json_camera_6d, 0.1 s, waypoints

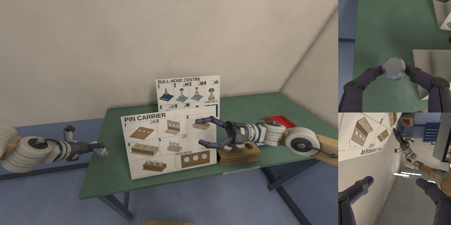R 111 64 424, -100 -3 3, -5 66 -75, 74, tips 0 -45 146, 0 46 146. L -314 156 536, 18 22 96, 94 -31 -10, 28, tips 0 22 145, 0 -22 146. Base. Head 3 41. Camera 610, 0 -75 -66
{"right": {"position": [0.111, 0.064, 0.424], "rotation": [-0.002, 0.748, 0.664, -0.047, 0.663, -0.747], "gripper": 0.074, "thumb": [0.000, -0.045, 0.146], "index": [0.000, 0.046, 0.146]}, "left": {"position": [-0.314, 0.156, 0.536], "rotation": [-0.278, -0.924, 0.263, 0.944, -0.313, -0.101], "gripper": 0.028, "thumb": [0.000, 0.022, 0.145], "index": [0.000, -0.022, 0.146]}, "base": [0.000, 0.000, 0.000], "head": [0.049, 0.719]}

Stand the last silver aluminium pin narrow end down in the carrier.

{"right": {"position": [0.113, 0.064, 0.424], "rotation": [0.004, 0.748, 0.664, -0.047, 0.663, -0.747], "gripper": 0.075, "thumb": [0.000, -0.045, 0.146], "index": [0.000, 0.046, 0.146]}, "left": {"position": [-0.299, 0.138, 0.511], "rotation": [-0.380, -0.873, 0.305, 0.840, -0.464, -0.281], "gripper": 0.014, "thumb": [0.000, -0.003, 0.133], "index": [0.000, 0.015, 0.127]}, "base": [0.000, 0.000, 0.000], "head": [0.060, 0.713]}
